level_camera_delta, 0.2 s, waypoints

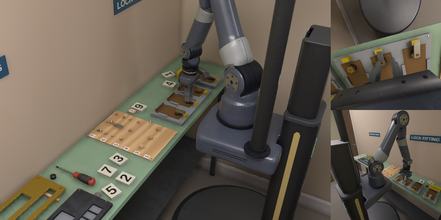R 122 957 1500, 0 100 -1, -45 -1 -89, 28. Base. Camera 1008, 1 57 82, 100 -2 0

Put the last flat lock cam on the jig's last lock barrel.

R472497486500469500500 B500500501
